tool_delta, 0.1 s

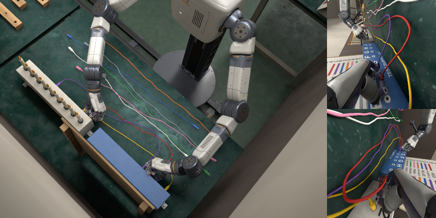R -218 1441 485, -54 65 -53, 77 12 -63, 1, tips 22 35 106, 18 57 107, 7 45 63, -10 43 56, -22 42 51. L 64 1442 220, -53 67 -52, 70 0 -71, 1, tips 19 -36 106, 20 -58 108, 7 -45 62, -10 -43 55, -22 -42 51. Base. Camera 1490, 8 93 35, 100 -9 0

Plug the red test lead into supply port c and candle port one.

R496497507500500500499t499518491i504484490m500499500r500500500l501499500 L500500503500500500499t502482490i502517489m500500501r500500500l501501501
